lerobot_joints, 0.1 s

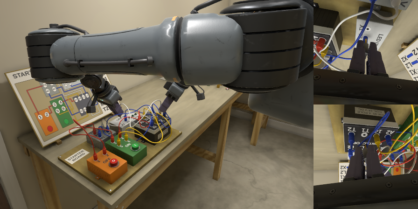R joints 82 27 -96 116 -66 -35 141, 461 -16 965, 43 25 -87, -51 86 0, 10. L joints 83 30 -99 72 -52 16 55, 607 100 933, 8 -49 -87, 99 17 0, 10. Torso joints 613. Base. Camera -86 543 1353, 65 -62 -43, -69 -72 0
{"right_j1.pos": 82.4, "right_j2.pos": 27.5, "right_j3.pos": -96.0, "right_j4.pos": 116.3, "right_j5.pos": -65.7, "right_j6.pos": -35.0, "right_j7.pos": 140.9, "right_grip.pos": 11, "left_j1.pos": 82.8, "left_j2.pos": 30.1, "left_j3.pos": -98.7, "left_j4.pos": 72.3, "left_j5.pos": -52.4, "left_j6.pos": 15.8, "left_j7.pos": 55.0, "left_grip.pos": 11, "t1.pos": 613.5, "forward.pos": 0.0, "left.pos": 0.0, "turn_left.pos": 0.0}

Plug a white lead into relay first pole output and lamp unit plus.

{"right_j1.pos": 80.7, "right_j2.pos": 27.6, "right_j3.pos": -96.9, "right_j4.pos": 115.4, "right_j5.pos": -63.8, "right_j6.pos": -36.7, "right_j7.pos": 139.2, "right_grip.pos": 0, "left_j1.pos": 81.3, "left_j2.pos": 29.5, "left_j3.pos": -99.0, "left_j4.pos": 71.0, "left_j5.pos": -51.2, "left_j6.pos": 15.4, "left_j7.pos": 54.1, "left_grip.pos": 0, "t1.pos": 613.5, "forward.pos": 0.3, "left.pos": -0.1, "turn_left.pos": 0.0}
